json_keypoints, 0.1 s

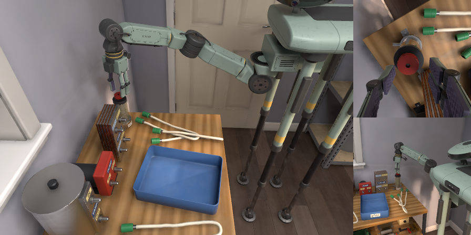R 851 177 205, 4 4 -100, -89 45 -2, 54. Base. Camera 548 996 774, 6 -75 -66, -100 -7 -1
{"arm": {"points": [845.6, 172.0, 324.7, 883.8, 160.0, 205.7, 818.0, 193.0, 204.1]}, "base": [0.0, 0.0, 0.000]}

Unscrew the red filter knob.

{"arm": {"points": [856.0, 174.1, 310.1, 885.2, 150.4, 190.3, 827.9, 196.6, 189.8]}, "base": [-0.2, -0.3, 0.000]}
